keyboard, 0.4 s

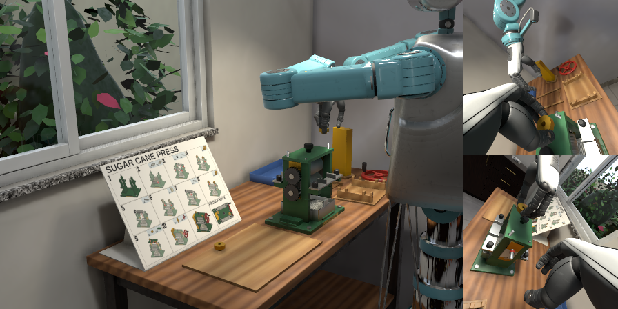R 336 379 1777, 0 100 0, -92 0 -39, 42, tips 15 18 125, 21 75 125, 4 75 125. L 284 354 1617, 0 100 -1, -18 -1 -98, 23, tips 15 -28 124, 21 -66 126, 4 -65 125. Base. Camera 647, -1 26 97, 100 2 0

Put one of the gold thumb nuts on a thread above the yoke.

R> x1 L> d18 f29 w29 x14
